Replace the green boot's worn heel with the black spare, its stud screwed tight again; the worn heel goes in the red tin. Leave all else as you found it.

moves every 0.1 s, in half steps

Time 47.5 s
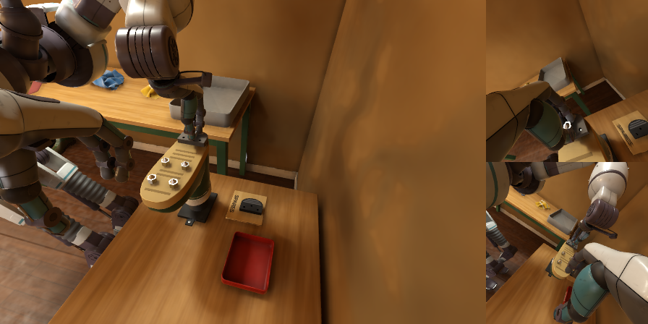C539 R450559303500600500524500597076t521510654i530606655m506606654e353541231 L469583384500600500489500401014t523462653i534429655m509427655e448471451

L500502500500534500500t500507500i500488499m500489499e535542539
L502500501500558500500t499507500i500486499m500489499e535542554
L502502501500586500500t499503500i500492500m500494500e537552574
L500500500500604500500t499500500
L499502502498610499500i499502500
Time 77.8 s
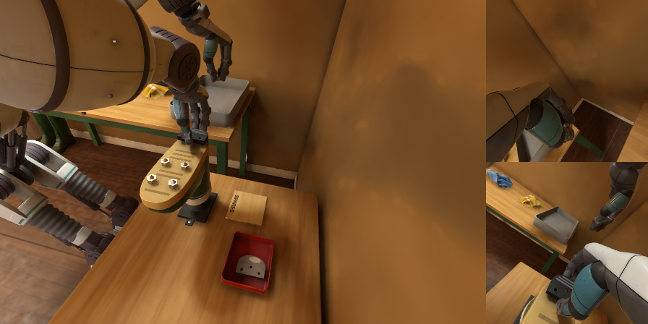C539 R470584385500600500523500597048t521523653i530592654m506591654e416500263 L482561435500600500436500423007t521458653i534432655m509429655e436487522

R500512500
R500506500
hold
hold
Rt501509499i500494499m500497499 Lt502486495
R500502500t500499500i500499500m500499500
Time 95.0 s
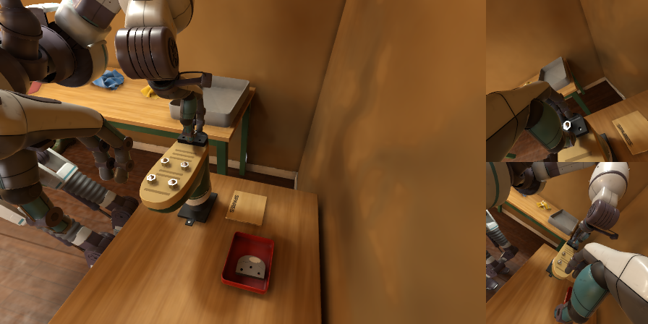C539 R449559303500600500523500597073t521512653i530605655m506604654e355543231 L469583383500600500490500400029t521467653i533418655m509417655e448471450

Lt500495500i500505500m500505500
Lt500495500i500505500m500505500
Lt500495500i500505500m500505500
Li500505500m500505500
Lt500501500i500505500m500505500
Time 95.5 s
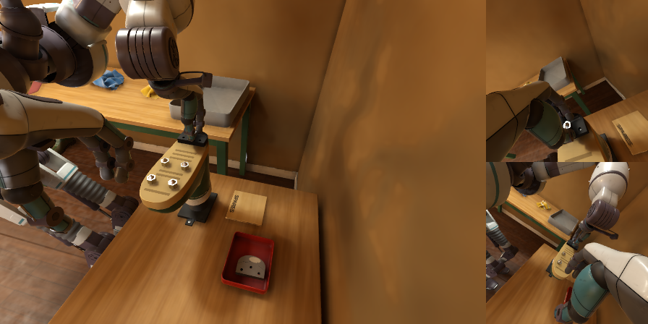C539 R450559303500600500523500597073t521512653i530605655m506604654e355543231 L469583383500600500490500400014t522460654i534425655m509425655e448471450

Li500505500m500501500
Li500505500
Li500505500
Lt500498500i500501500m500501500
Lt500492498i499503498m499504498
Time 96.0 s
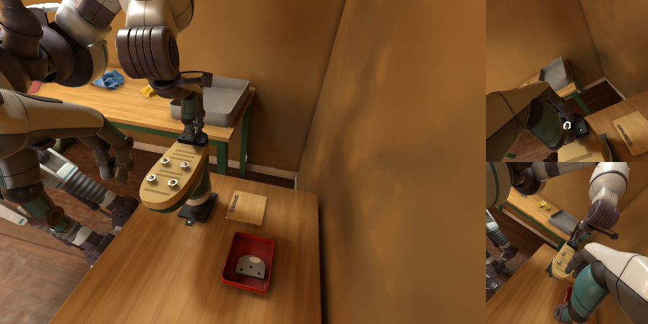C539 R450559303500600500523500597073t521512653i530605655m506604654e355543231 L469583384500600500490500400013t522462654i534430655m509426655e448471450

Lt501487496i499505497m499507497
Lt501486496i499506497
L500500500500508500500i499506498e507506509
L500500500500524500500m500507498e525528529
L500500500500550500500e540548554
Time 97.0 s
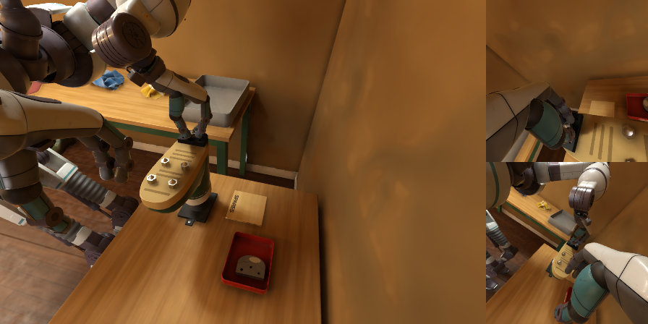C539 R449559303500600500523500597073t521512653i530605655m506604654e355543231 L469583383499600501408500461009t522459653i533431654m509428654e457485475

L501500503498612499500
L501500503498610499500e482546636
L501500503497604501500
L501500503497596501500e475556616
L501502503497590501500
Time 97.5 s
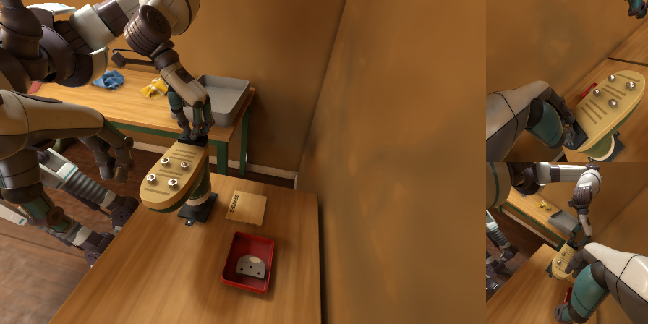C539 R450559303500600500523500597073t521512653i530605655m506604654e355543231 L469583383500600501414499551009t522459653i533431654m509428654e453496506

L501502503497582501500
L503502502497572501500e486542559
L503502502499568502500
L503502502499566502500
L502502501499566502500e513570524
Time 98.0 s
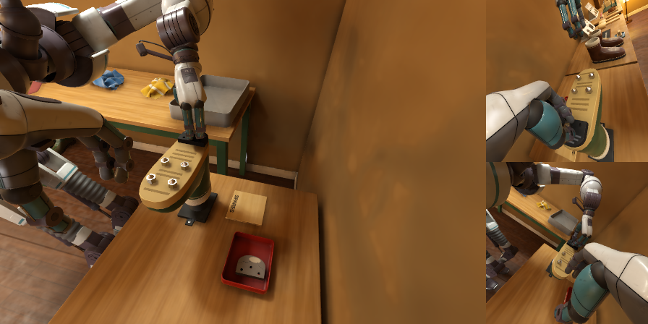C539 R449559303500600500523500597073t521512653i530605655m506604654e355543231 L469583383501600501457499590009t523459653i533431655m509428655e450507520

L503502502499564502500e522584518
L503502502499564502500t498486496
L503502499499570502500
L503502499501576503500
L503502499501578503500e539560463
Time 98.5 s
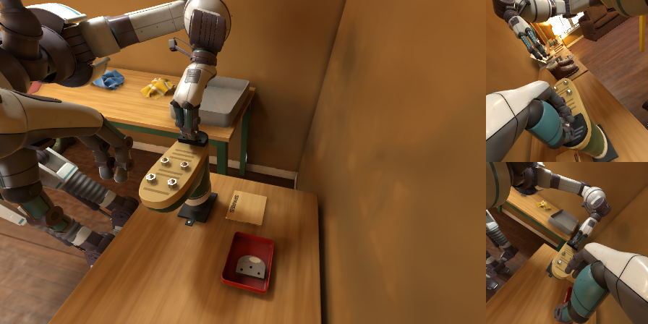C539 R449559303500600500523500597073t521512653i530605655m506604654e355543231 L469583384501600500525499597009t522459653i533431655m509428655e457526520

L503502499501586503500
L503502499501596503500e550550425
L503502499501606503500e552536405
L502502497503610502500
L502502497504612500500e547514383
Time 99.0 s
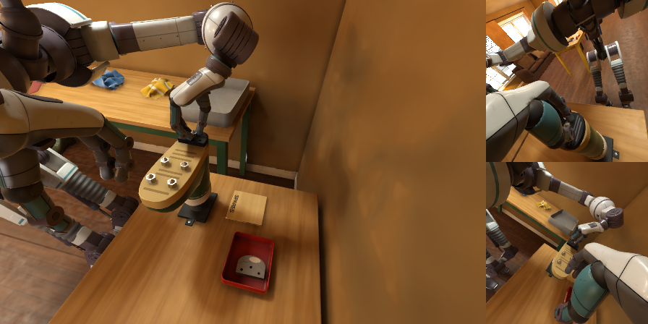C539 R450559303500600500523500597073t521512653i530605655m506604654e355543231 L469583384500600499592500539009t522459653i533431655m509428655e469538501

L502502497504614500500e538490383
L502502497503614499500e529484389
L500502496503614499500t498487496m499508496e517448398
L500500496504612498500e499392408
L500500496504612498500e482358413
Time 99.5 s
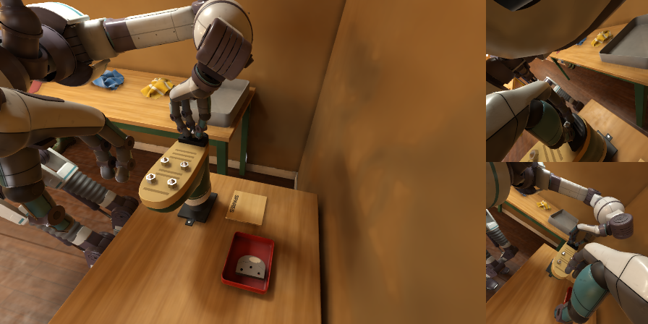C539 R450559304500600500523500597073t521512653i530605655m506604654e355542231 L469583384500600498581499442009t522459653i533431655m509428655e474527475

L499500497504614498500i499505498e477380426
L499500497504612498500i499506498e476406443
L499500497503580499500
L498500499501536498500e493478489
L500500500501510498500
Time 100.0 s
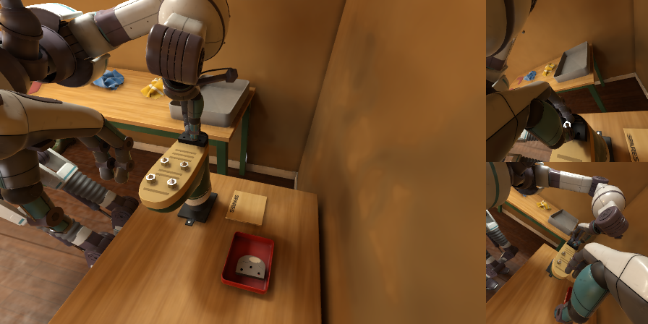C539 R450559303500600500523500597073t521512653i530605655m506604654e355543231 L469583384499600500528500404009t522459653i533431655m509428655e470509464

L500500500501502498500
Lt498488496i499505498m499507497
Lt499495498i500502499m500503498
L500498500t500501500i499500500m501500500
L500496500500498500500i500499500m500499500
Li500499500
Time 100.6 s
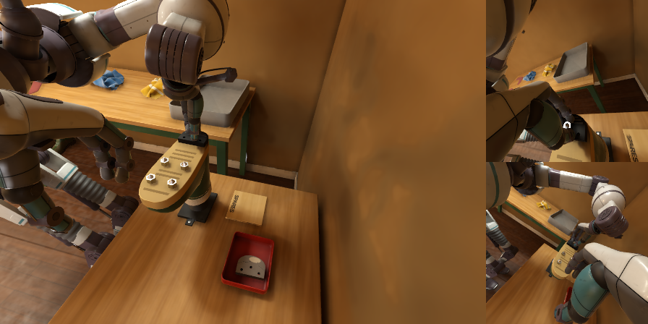C539 R450559303500600500523500597073t521512653i530605655m506604654e355543231 L469583384500600500528500404012t521461653i533430655m509426655e470508464

L498498499500496500500t500501500i500499500m500499500
L498500499500494500500t500502500i500498500m500498500
L500500500500480500500t500506500i500493500m500494500
L500500500500460500500t500508500i500486500m500491500e500502507
L502502501500432500500t500505500e499500518
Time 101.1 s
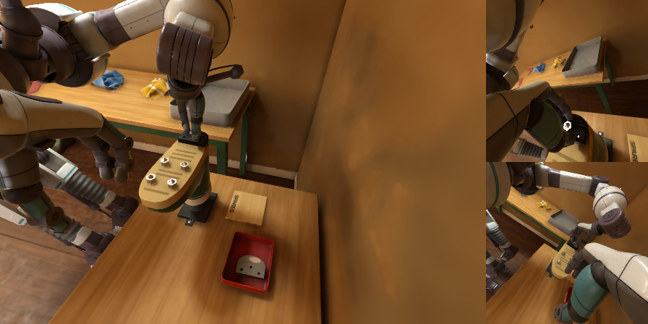C539 R450559303500600500523500597073t521512653i530605655m506604654e355543231 L469583384500600500548500412027t521467653i533420655m509419655e470508464

L502500501497408501500t500502500i500494500m500496500e497498533
L502500501497394501500e494500552
L501500503497390501500e489498568
L501500503499388502500e486500582
L502498501497388501500e487522599
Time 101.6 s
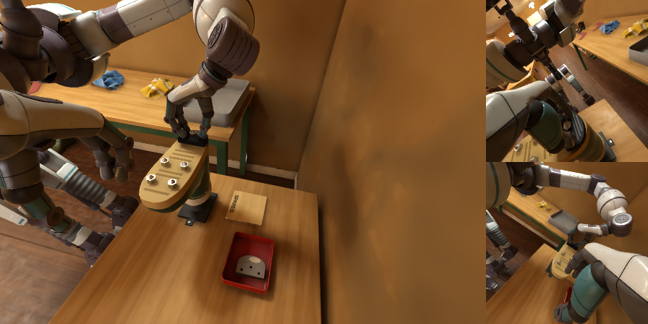C539 R450559303500600500523500597073t521512653i530605655m506604654e355543231 L469583383501600502600499490031t521468653i533417655m509417655e468507478

L501500503497390501500e488546614
L501502503495390501500
L501500503495388501500
L499500502496388500500e444468602
L497500501496394500500e435442585
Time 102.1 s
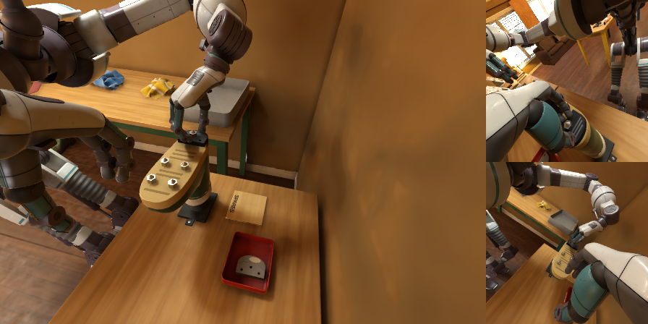C539 R450559304500600500523500597073t521512653i530605655m506604654e355543231 L469583384500600502561498579031t520468653i533417655m509417655e460509504

L497498501496400500500t501499500
L497498501496410500500e429408537
L499500502497424498500
L498500499498434496500t501500500e442412496
L498500499498440496500e448418483
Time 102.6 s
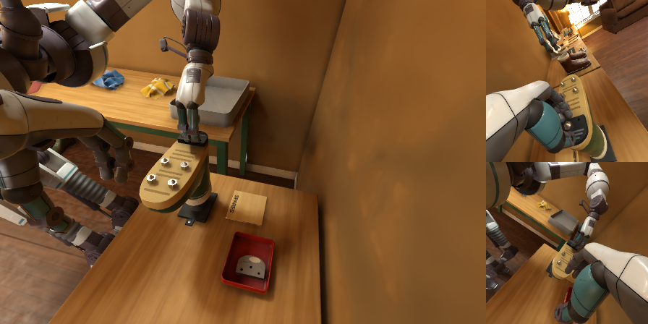C539 R449559303500600500523500597073t521512653i530605655m506604654e355543231 L469583383499600501492499600030t521467653i533417655m509416655e444486511

L500500500497448498500e449416469
L499500502498456499500e463440473
L497500501499460497500e480472490
L499500502499462497500e490490497
L500500500499462497500e496494495
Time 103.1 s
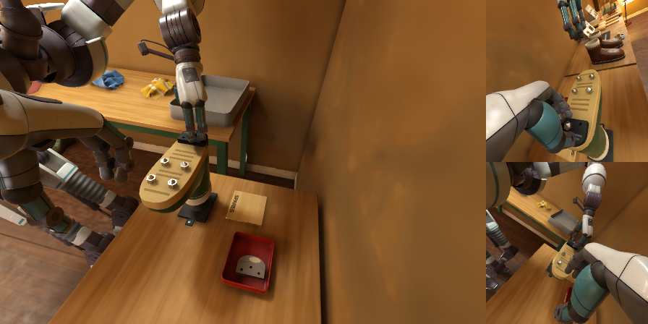C539 R450559303500600500523500597073t521512653i530605655m506604654e355543231 L469583384499600500458500591030t521467653i533417655m509416655e436474506

L500500500501460498500e504502498
L498500499501450498500e516516500
L501500498499440497500e532534501
L503498499499436497500e544544493
L503500499501428498500e557552476
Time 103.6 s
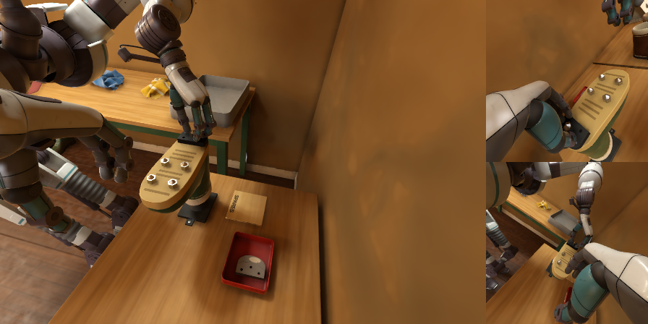C539 R449559303500600500523500597073t521512653i530605655m506604654e355543231 L469582384499600500421500561030t522467653i533417655m509416655e442480506

L500500500501416498500e555534447
L498500499501406498500
L499498497501398498500e542494390
L498500496503394499500e548510384
L499504497504392500500
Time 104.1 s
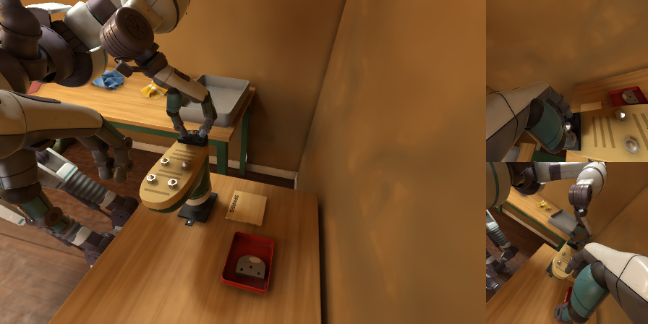C539 R449559303500600500523500597073t521512653i530605655m506604654e355543231 L469583383499600498405499469030t522467653i533417655m509416655e454485486

L500504500504392500500e520490377
L500502500504390500500
L497502501504398500500e509496412
L497502498504426500500
L498502499503452502500
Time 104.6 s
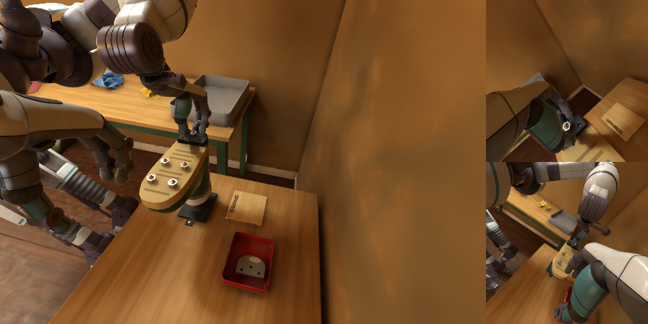C539 R450559303500600500523500597073t521512653i530605655m506604654e355543231 L469583383501600499459500409030t522467653i533417655m509416655e458484463

L499502502502464501500
L499502502502466501500m500501500e496494479
L498502499501468503500e461444456
L498502499501468503500e431410436
L497500498500478500500e444432450
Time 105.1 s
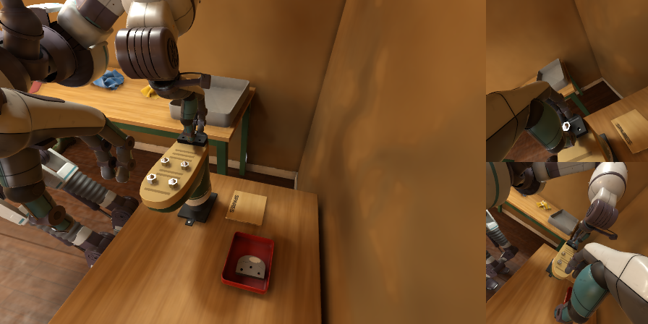C539 R450559303500600500523500597073t521512653i530605655m506604654e355543231 L469583384500600500489500401030t522467653i533417654m509417655e451474453

L498500499500490500500
hold
hold
Li501499500m500499500
hold
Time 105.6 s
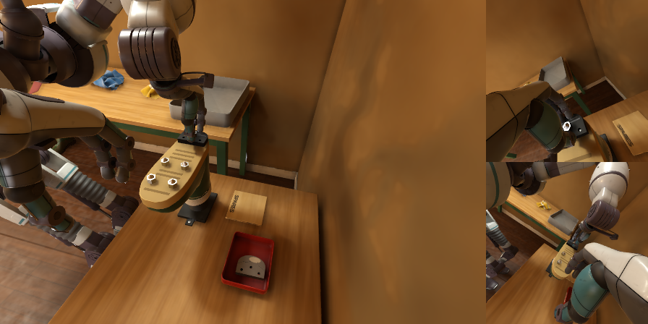C539 R450559304500600500523500597073t521512653i530605655m506604654e355543231 L469583384500600500491500400029t522467653i533418654m509418654e448472450

Lt500499500i501500500m500501500
Lt500495500i500504500m500505500
hold
Lt500495500i499505500m500505500
Lt500496500i500505500m500505500
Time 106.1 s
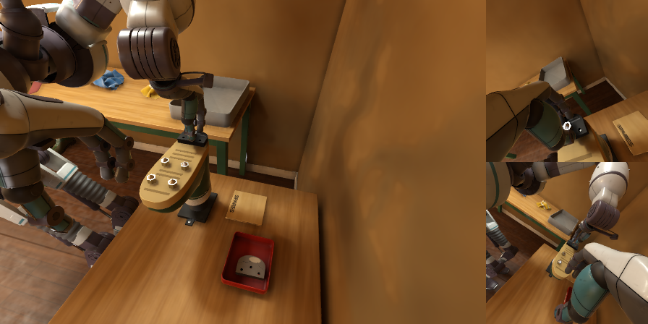C539 R450559304500600500523500597073t521512653i530605655m506604654e355543231 L469583384500600500491500400022t522463653i534420655m509422655e448472450

Lt500501500i500505500m500505500
Li500506500m500505500
Li500506500m500505500
Li499507500m500505500
Li499508499m500505500
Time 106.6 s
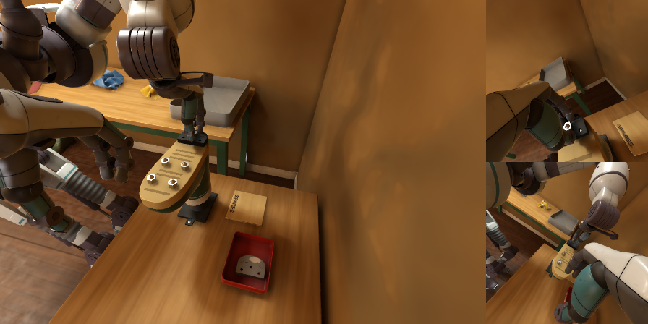C539 R450559304500600500523500597073t521512653i530605655m506604654e355543231 L469583384500600500491500400016t522464653i534426656m509430655e448471450

Li499508499m500500499
Li500509499m500499499
Lt500497499i500502499m500503499
Lt500491498i499505498m500507498
Lt501485496i498507496m499509497
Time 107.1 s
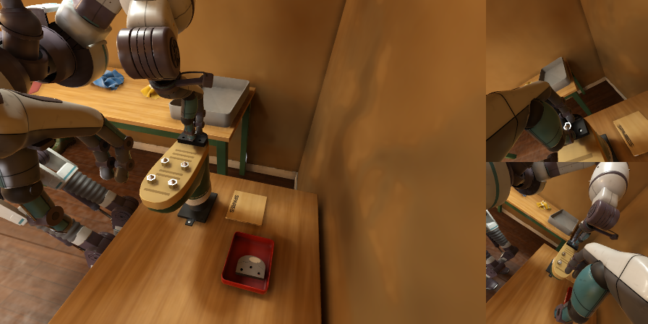C539 R450559303500600500523500597073t521512653i530605655m506604654e355543231 L469583384500600500491500400012t521463653i534430655m509431655e448471450

Lt501485496i498509496m499508496
L499502497498502499500t502485496m499509496
L499502497500516500500i498508497e516516516
L499502497500536500500e538544541
L501502498500566500500m499508497e544554563
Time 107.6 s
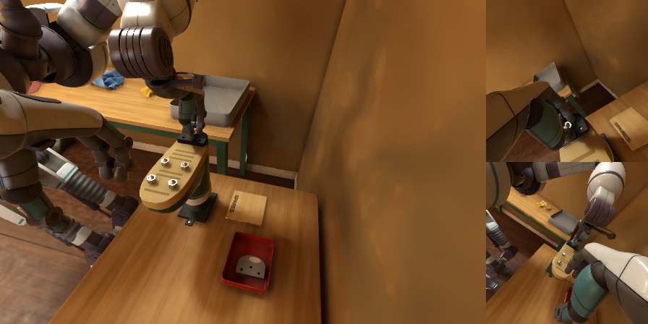C539 R449559303500600500523500597073t521512653i530605655m506604654e355543231 L469583384500600501473501404009t523460653i534430655m509433654e451475454

L503502499499594502500e541560583
L501502498498608499500
L501502498498610499500t499487496i498509497m500506497
L499502497498610499500
L501502498498610499500e491530623
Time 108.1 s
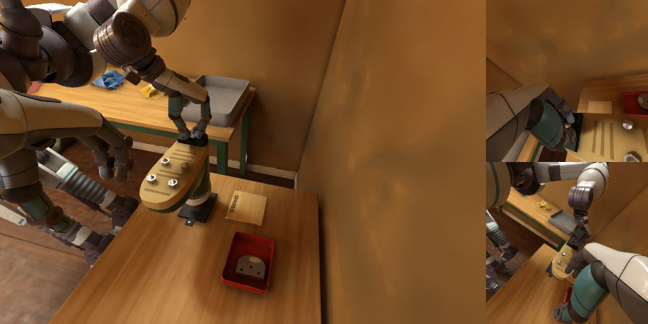C539 R449559303500600500523500597073t521512653i530605655m506604654e355543231 L469583384500600501405500469007t524460653i534431654m509433654e456485478

L500502500497610501500
L500502500499610502500t497487496i498508497e482552639
L500502500497604501500
L499502502497594501500e477558612
L499502502497586501500
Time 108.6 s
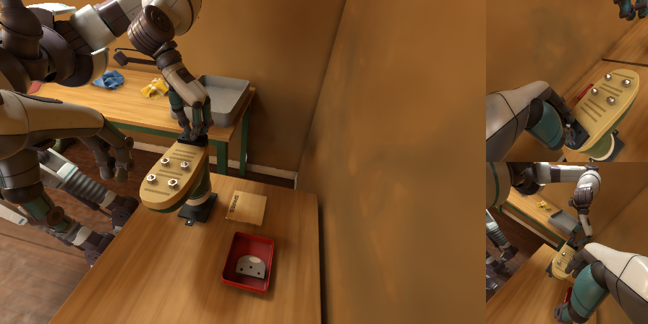C539 R450559303500600500523500597073t521512653i530605655m506604654e355543231 L469583384500600501418500557007t523460653i534431655m509433654e452497509

L500502500497576501500i499507498e482544569
L502502501499570502500
L502504501499568502500
L500504500498566503500
L501504503500564504500e517574522
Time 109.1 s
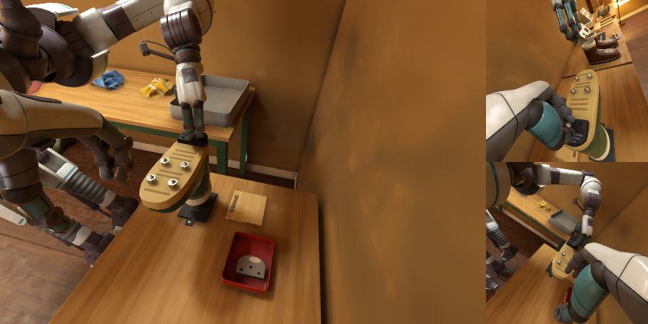C539 R450559303500600500523500597073t521512653i530605655m506604654e355543231 L469583383501600500468500595007t522460652i534431655m509433654e450508521

L501504503501566503500t497488496i498508497
L501504503501568503500
L502504501501570503500
L502504501501574503500
L502504501503582502500t498488497i498507498
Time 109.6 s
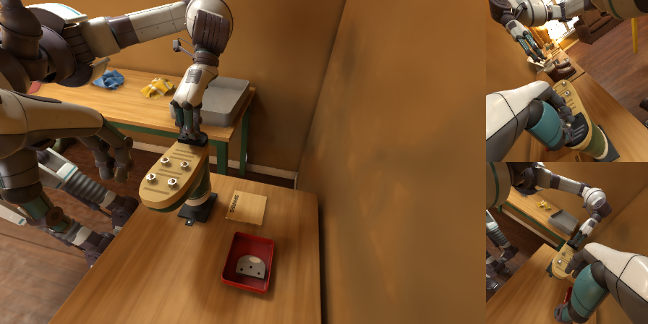C539 R449559303500600500523500597073t521512653i530605655m506604654e355543231 L469583383501600499524501597007t521460652i534430655m509433654e458528519

L502504501503592502500e550554432
L502504501503602502500e551540414
L500504500503608502500
L500504500504610500500e549524392
L502504501504612500500e541496385
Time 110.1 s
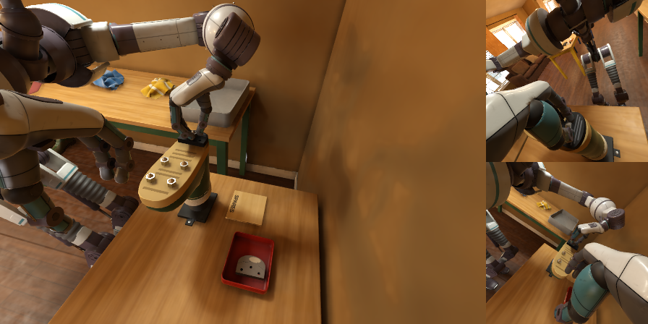C539 R450559303500600500523500597073t521512653i530605655m506604654e355543231 L469583384500600498595501531008t521460653i534430655m509433654e470539498

L503504499505612499500e533484387
L503504499505612499500e523468395
L503504499504612498500t499487497i499510497m499508497e509426403
L501502498504612498500e492376409
L501502498504612498500e474350419
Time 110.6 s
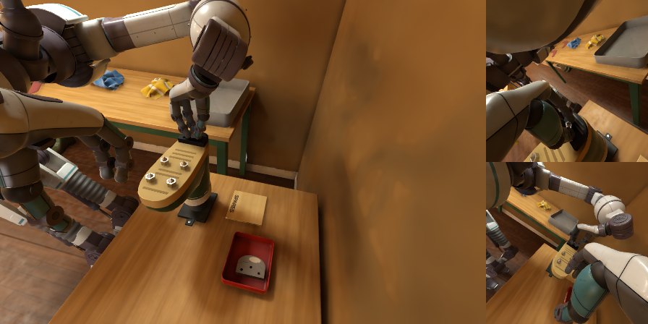C539 R450559303500600500523500597073t521512653i530605655m506604654e355543231 L469583384499600499576500435006t521459653i535430656m508434655e474524473

L503502499504610498500e471378431
L503502499504586498500e482436456
L503502499504544498500
L503502499501514498500
L503502499t499488496i497511496m500508496
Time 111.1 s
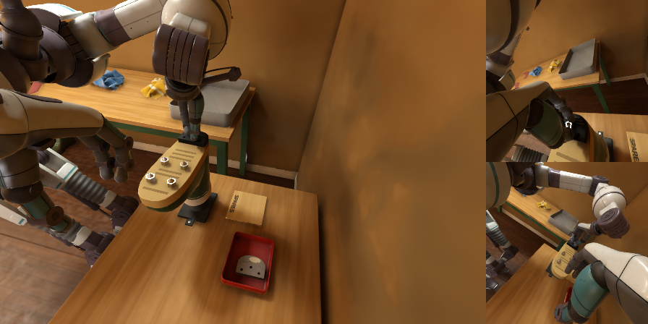C539 R450559304500600500523500597073t521512653i530605655m506604654e355543231 L469583384499600500536500407006t521459653i535431655m508434655e470508464

hold
Lt499494498i498505498m500504498
L503498499t500499500i500499500m499500500
L503498499500498500500t500501500m499499500
L503498499i500499500
